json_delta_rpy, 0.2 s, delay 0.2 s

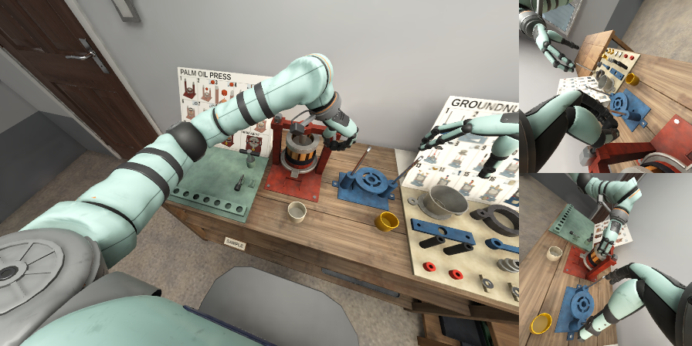R 466 -255 293, -1 0 -100, 50 87 0, 81, tips 13 -10 103, 18 89 104, 3 90 105. L 516 -51 226, 22 0 -97, 1 100 0, 15, tips 13 -25 104, 17 -52 105, 4 -53 105. Base. Head 18 46. Camera 151 23 569, 54 22 -82, 30 -95 -5

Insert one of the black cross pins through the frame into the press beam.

{"left": {"position": {"x": 15.8, "y": -0.1, "z": 0.2}, "grip": 0.01}}
